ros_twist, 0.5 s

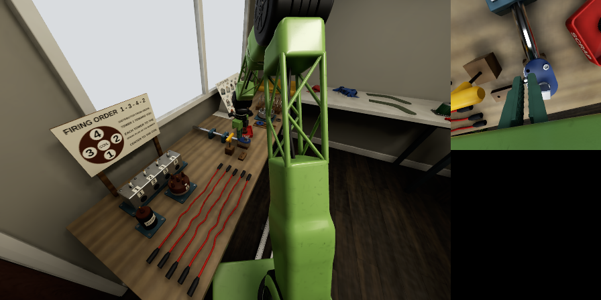R 777 48 71, 0 0 -100, 81 -59 0, 9. Base. Head -4 40. Camera 25 189 605, 77 -6 -64, -7 -100 0

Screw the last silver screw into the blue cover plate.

twist: {linear: {x: 0.009, y: -0.001, z: -0.004}, angular: {x: 0.00, y: -0.01, z: 0.12}}
gripper: {position: 0.006}
cmd_vel: {linear: {x: 0.000, y: 0.000}, angular: {z: 0.000}}
head: {pan: 0.00, tilt: 0.00}
